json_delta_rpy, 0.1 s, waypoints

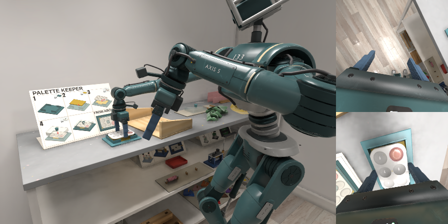R 588 -252 41, -2 -1 -100, -52 85 0, 85. L 449 257 245, 41 -9 -91, -21 -98 0, 90. Base. Camera 468 811 447, -11 -96 -27, -99 12 0

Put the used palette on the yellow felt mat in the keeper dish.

{"right": {"position": {"x": -0.1, "y": 0.1, "z": -5.7}, "rotation": {"roll": 0.0, "pitch": -0.4, "yaw": -0.6}, "grip": 0.71}, "left": {"position": {"x": 0.3, "y": -0.7, "z": 0.0}}, "base": {"forward": 0.3, "left": -0.4, "turn_left": 0.0}}
